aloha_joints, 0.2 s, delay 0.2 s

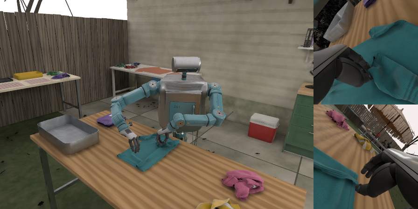R joints 59 61 -52 87 105 -40 -41, 600 -301 888, 25 24 -94, 67 66 34, 29, tips 15 25 124, 21 68 125, 4 69 125. L joints 77 2 -78 79 82 -63 -30, 435 -138 848, 0 0 -100, 17 99 0, 0, tips 16 -42 123, 21 -56 125, 4 -55 124. Torso joints 245. Base. Camera 1657 -106 1576, -94 -6 -34, -7 100 2
[1.347, 0.032, -1.367, 1.382, 1.439, -1.092, -0.515, 0.00, 0.016, -0.042, 0.123, 0.021, -0.056, 0.125, 0.004, -0.055, 0.124, 1.034, 1.067, -0.908, 1.515, 1.830, -0.697, -0.717, 0.30, 0.015, 0.025, 0.124, 0.021, 0.068, 0.125, 0.004, 0.069, 0.125, 0.245, 0.000, 0.000, 0.000]

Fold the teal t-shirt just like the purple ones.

[1.365, 0.062, -1.393, 1.563, 1.335, -1.081, -0.260, 0.00, 0.017, -0.049, 0.121, 0.020, -0.049, 0.123, 0.004, -0.055, 0.124, 1.033, 1.066, -0.908, 1.514, 1.830, -0.696, -0.718, 0.30, 0.015, 0.026, 0.124, 0.021, 0.068, 0.125, 0.004, 0.069, 0.125, 0.245, 0.000, 0.000, 0.000]
